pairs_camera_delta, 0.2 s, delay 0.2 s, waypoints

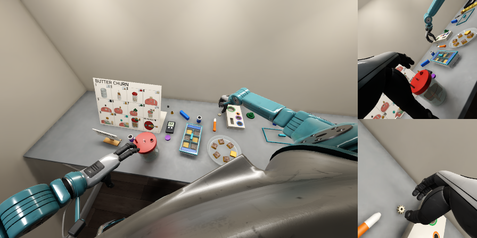R 295 -72 814, 0 63 78, -1 -78 63, 37, tips 15 21 124, 23 73 125, 6 73 126. L -196 174 438, 19 36 91, -52 82 -22, 96, tips 16 25 116, 21 -119 116, 4 -119 117. Base. Head -27 51. Camera 664, 0 -62 -78

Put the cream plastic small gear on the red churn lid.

R: position x=+0 y=+3 z=+4 rotation rx=+0.1 ry=-0.3 rz=-0.4 grip=+1 thumb thumb_x=+0 thumb_y=-1 thumb_z=+0 index index_x=+0 index_y=+0 index_z=+0 middle middle_x=+0 middle_y=+1 middle_z=+0 | L: position x=+0 y=-1 z=-1 rotation rx=+0.1 ry=+0.1 rz=+0.3 thumb thumb_x=-1 thumb_y=+0 thumb_z=+0 index index_x=+0 index_y=-1 index_z=-1 middle middle_x=-1 middle_y=+1 middle_z=+0 | base forward=+0 left=+0 turn_left=+0.0
